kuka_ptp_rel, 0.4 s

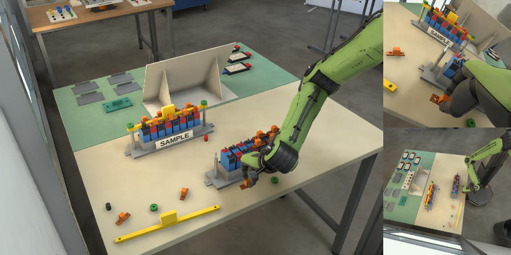R joints -30 37 105 -97 129, 189 -460 82, -1 -7 -100, -44 -89 6, 2, tips 15 34 124, 16 58 125, 7 44 65, -10 42 57. Torso joints 907. Base. Camera 864 -67 879, -59 -54 -60, -65 75 -4

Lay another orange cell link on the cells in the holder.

PTP_REL {A1 -3.56, A2 7.31, A3 15.77, A4 -11.92, A5 1.49}
GRIP(0.0)
SET_middle({middle_x 0.1, middle_y 1.1, middle_z -2.0})
SET_ring({ring_x 0.0, ring_y 1.2, ring_z -0.4})
